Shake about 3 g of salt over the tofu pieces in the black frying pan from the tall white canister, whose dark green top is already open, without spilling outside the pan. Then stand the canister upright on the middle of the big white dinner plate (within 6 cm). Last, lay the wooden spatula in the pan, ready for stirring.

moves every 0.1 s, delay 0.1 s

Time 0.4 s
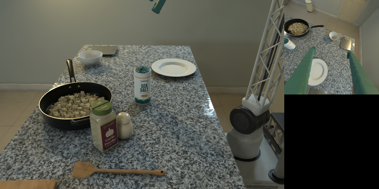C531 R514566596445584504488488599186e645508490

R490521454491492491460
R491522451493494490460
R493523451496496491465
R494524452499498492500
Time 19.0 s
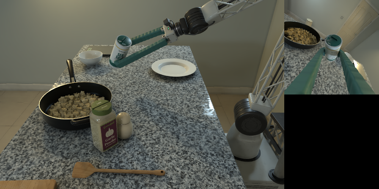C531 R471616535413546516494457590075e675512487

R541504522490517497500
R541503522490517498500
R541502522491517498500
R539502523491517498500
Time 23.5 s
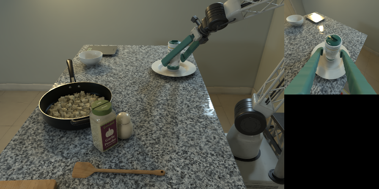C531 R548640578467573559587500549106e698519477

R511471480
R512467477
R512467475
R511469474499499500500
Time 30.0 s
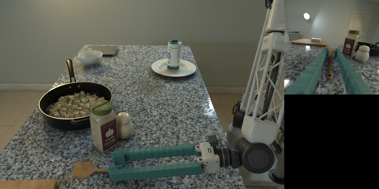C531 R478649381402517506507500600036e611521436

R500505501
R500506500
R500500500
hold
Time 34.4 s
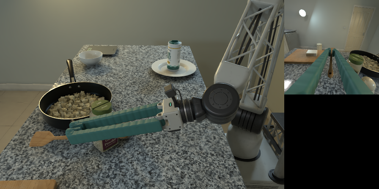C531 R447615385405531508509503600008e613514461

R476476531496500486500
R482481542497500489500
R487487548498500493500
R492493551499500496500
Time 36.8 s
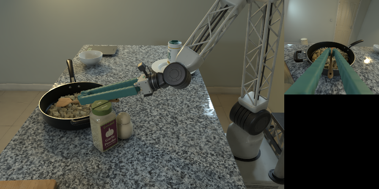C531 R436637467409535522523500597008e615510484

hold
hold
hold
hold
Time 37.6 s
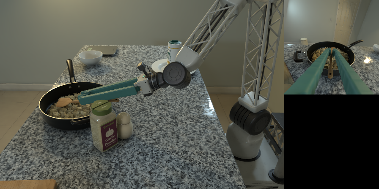C531 R436637468409535522524500597008e615510485

hold
hold
hold
hold
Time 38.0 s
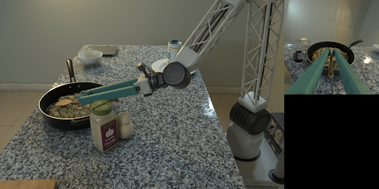C531 R436637467409535522524500597014e615510485

hold
hold
R501499500500500500514
R502490500
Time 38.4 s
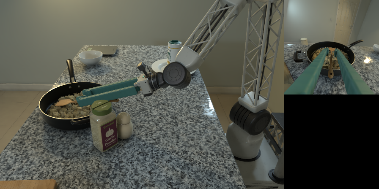C531 R436637467409535522524500597036e615510485

R505479499500500500536
R509470498
R513465497500500499540
R519462496499500497540
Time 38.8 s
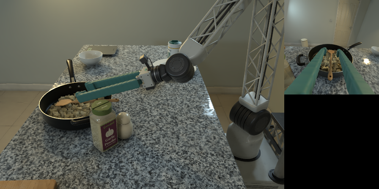C531 R440626467409536522524500597074e626509489

R524461494499500495540
R528461493499499494538
R529462493498499494500
R526466494498500495500
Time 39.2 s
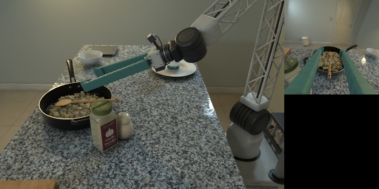C531 R452609464412543521523500597110e645508499

R522472495499500496500
R515479497500500497500
R511485498500500498500
R505494498
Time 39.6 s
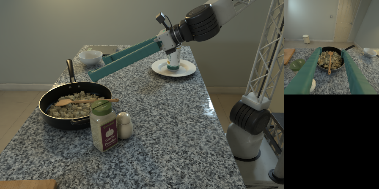C531 R459600462414547521523500597121e652509504

R502497500
hold
hold
hold
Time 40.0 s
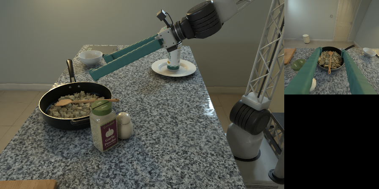C531 R459599462415548521524500597121e653509505

hold
hold
hold
hold
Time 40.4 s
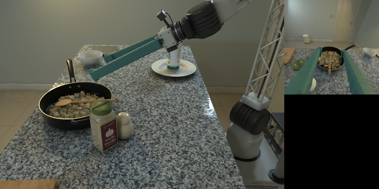C531 R459599462415548521524500597121e653509505

hold
hold
hold
hold
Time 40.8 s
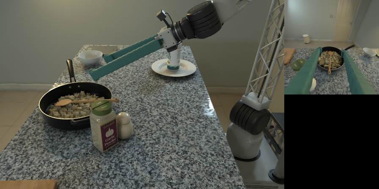C531 R459599462415548521524500597121e653509505

done
